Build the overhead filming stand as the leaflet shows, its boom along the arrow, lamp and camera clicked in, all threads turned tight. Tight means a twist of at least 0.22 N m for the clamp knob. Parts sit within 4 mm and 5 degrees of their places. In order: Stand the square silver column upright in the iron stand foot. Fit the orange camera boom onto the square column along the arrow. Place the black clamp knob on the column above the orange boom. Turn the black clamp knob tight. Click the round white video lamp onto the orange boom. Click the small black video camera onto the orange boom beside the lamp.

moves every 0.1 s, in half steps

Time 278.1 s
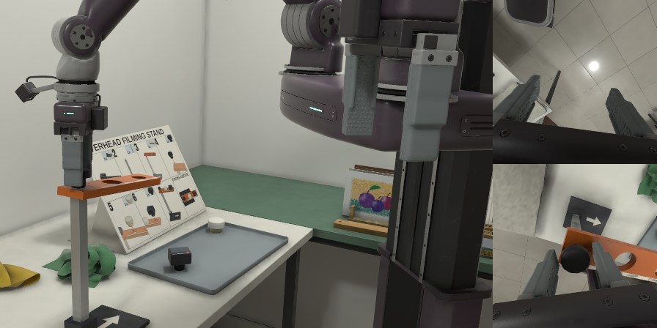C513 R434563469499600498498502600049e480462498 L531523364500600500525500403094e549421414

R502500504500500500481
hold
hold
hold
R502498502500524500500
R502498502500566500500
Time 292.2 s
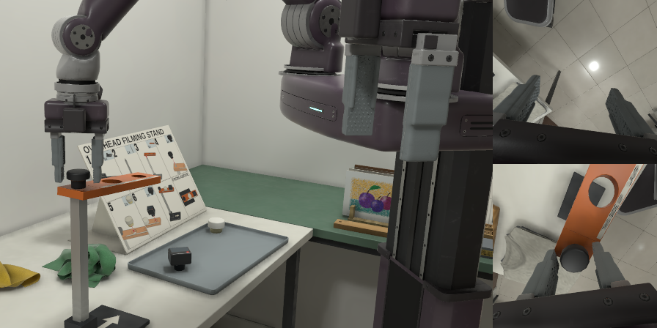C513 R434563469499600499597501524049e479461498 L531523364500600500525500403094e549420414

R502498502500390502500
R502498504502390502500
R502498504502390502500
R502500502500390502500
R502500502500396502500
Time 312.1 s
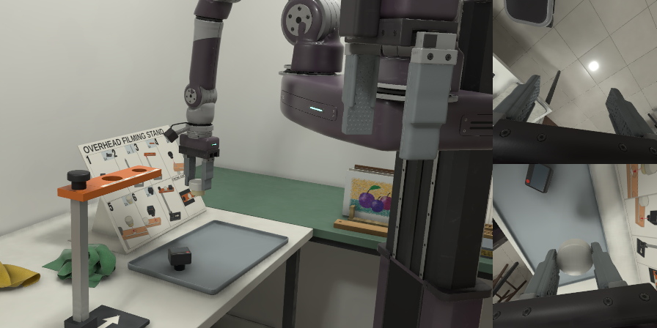C513 R476594580500600501421500561046e490472572 L531523365500600500525500403094e549420414

R473424411498498500500
R473424411498498500500
R473424409496496500500
R473424409
R473426409
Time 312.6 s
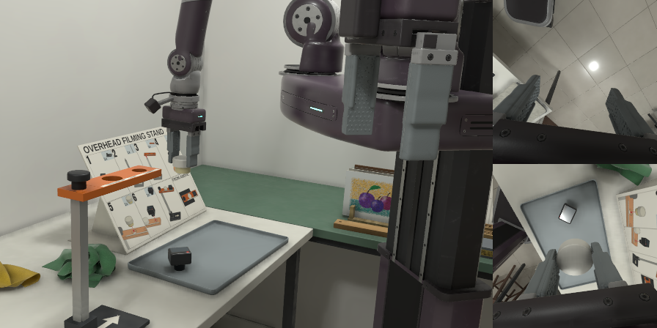C513 R468574556499600500420499559046e489453551 L531523365500600500525500403094e549420414

R473428409498498500500
R473430407
R471432405496496500500
R469436403
R469444399
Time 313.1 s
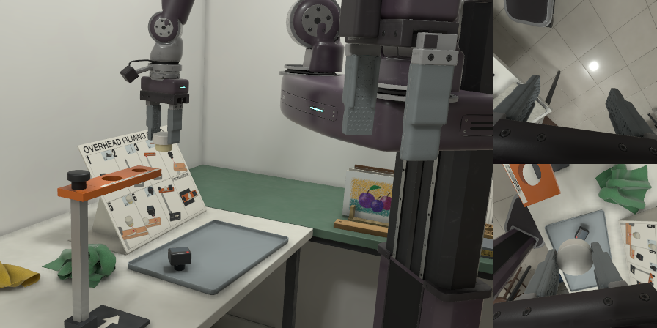C513 R460556531499600500418499558046e495440534 L531523365500600500525500403094e549420414

R467452395498496500500
R467468391
R465486389496496500500
R465508391496496500500
R469524401496496500500
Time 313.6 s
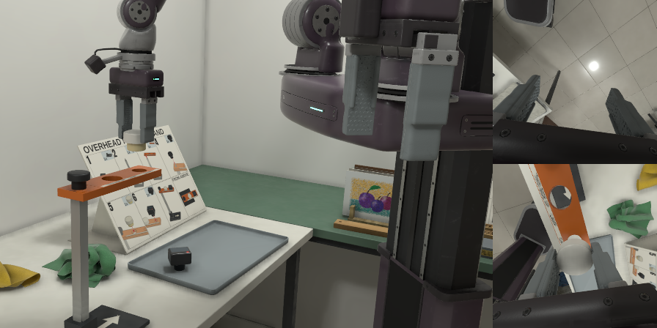C513 R451553502500600500416500555046e492440519 L531523364500600500525500403094e549420414

R478534429
R489534460
R496520484
hold
R502498502
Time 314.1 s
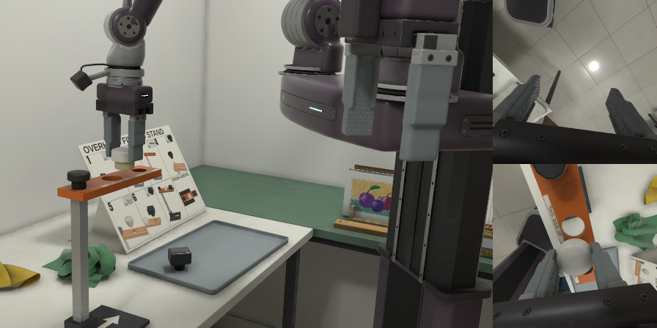C513 R449558494499600498416500554046e488446512 L531523364500600500525500403094e549420414

hold
hold
hold
hold
R502498504
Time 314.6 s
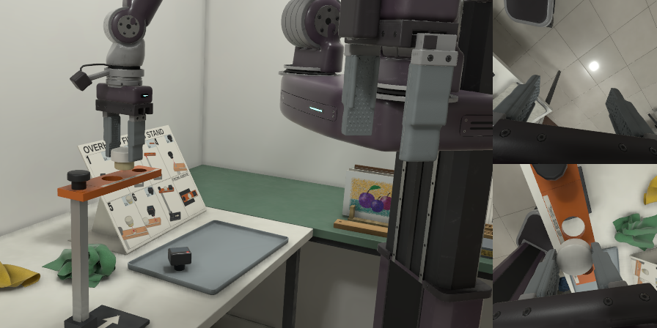C513 R448558494499600498416500554046e488446512 L531523364500600500525500403094e549420414

hold
hold
hold
hold
R494500492
R487500482
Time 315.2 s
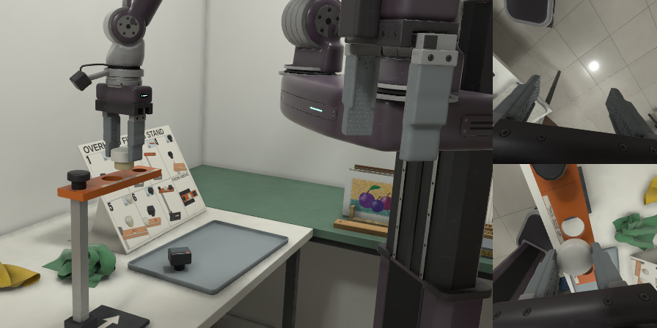C513 R448559493499600498416500554046e487447512 L531523364500600500525500403094e549420414

R485502478
R487502482500500500500
R490504488
R494506494
R498510498
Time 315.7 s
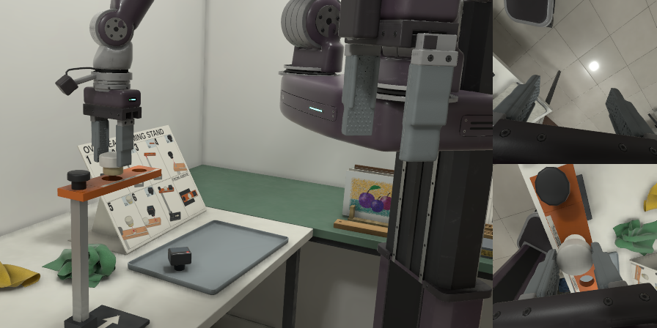C513 R444560488500600499416500554046e485450509 L531523364500600500525500403094e549420414

R502512502
R502514504
R502512502
R502508502
hold
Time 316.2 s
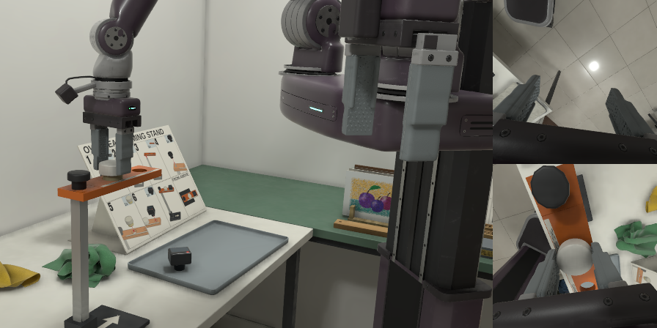C513 R444564488500600499416500554046e484452508 L531523364500600500525500403094e549420414

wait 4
R502496504
hold
hold
hold
R504506504
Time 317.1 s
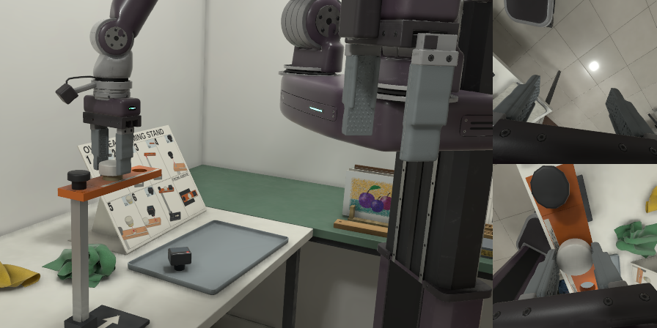C513 R444563488500600499416500554046e484452508 L531523364500600500525500403094e549420414

R504512504
R502514504
R502516502
R504516502
R504520502
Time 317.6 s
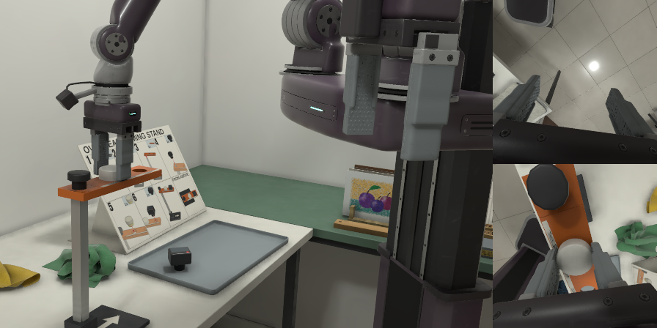C513 R444566488499600499416500554046e483454508 L531523365500600500525500403094e549420413

hold
hold
R504508502
R504500504
R502492504
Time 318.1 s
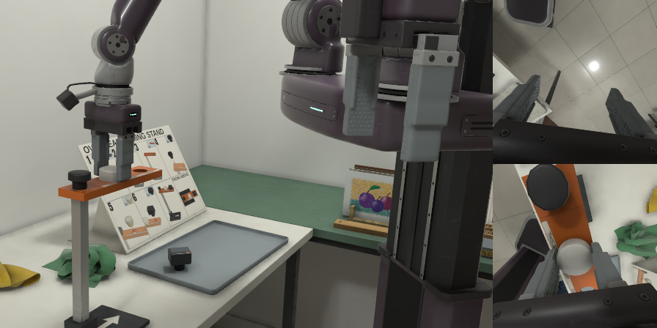C513 R444566488499600499416500554046e483454508 L531523364500600500525500403094e549420413

R504488504
R504486504
hold
hold
hold
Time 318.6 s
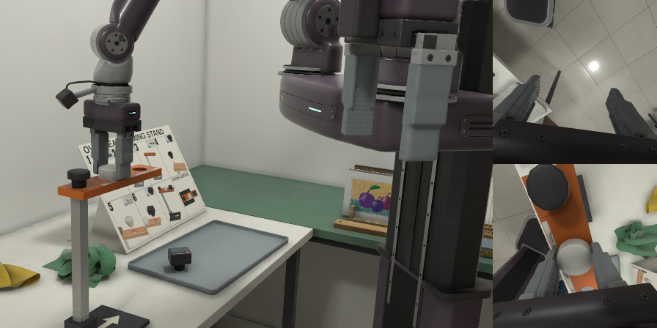C513 R444565488499600499416500554046e483453508 L531523364500600500525500403094e549420414

R504496504
R504500504
hold
R504502502500500498516
hold
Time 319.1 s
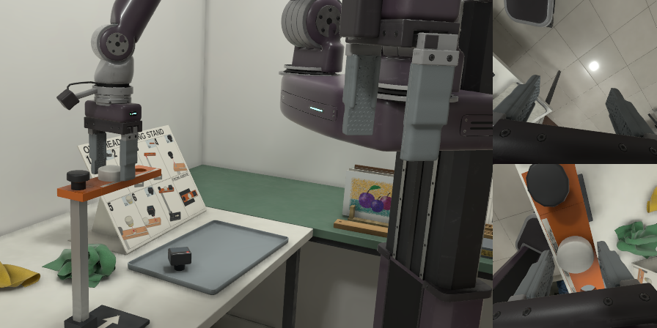C513 R444566488500600499416500554062e483454508 L531523364500600500525500403094e549420414

hold
hold
hold
hold
R502472504
R504448508500498500500
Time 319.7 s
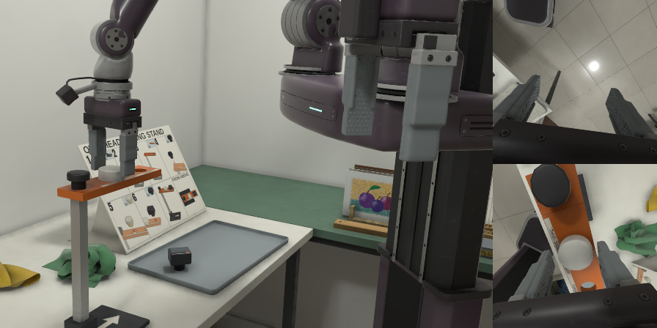C513 R444562488500600499416500554062e484452508 L531523364500600500525500403094e549420414

R521448535500492500500
R540462565500488500503
R555478588500484500500
R563492602500480498500
R565504606502474498500
